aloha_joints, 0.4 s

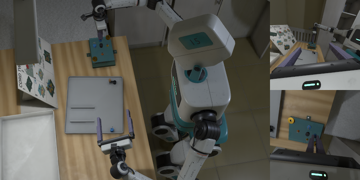R joints 80 69 -74 83 -94 97 4, 472 -475 92, 0 0 -100, 16 -99 0, 8. L joints 31 45 -14 105 -53 72 -37, 438 107 260, 2 -99 -10, -94 -6 33, 128. Torso joints 308. Base. Camera 491 847 1814, -9 -49 -87, -99 10 5
[0.533, 0.782, -0.248, 1.830, -0.929, 1.251, -0.644, 1.00, 1.404, 1.206, -1.287, 1.450, -1.646, 1.692, 0.073, 0.07, 0.308, 0.000, 0.000, 0.000]

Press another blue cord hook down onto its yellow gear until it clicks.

[0.532, 0.781, -0.248, 1.829, -0.930, 1.251, -0.645, 1.00, 1.418, 1.213, -1.242, 1.661, -1.613, 1.685, 0.125, 0.27, 0.308, 0.000, 0.000, 0.000]
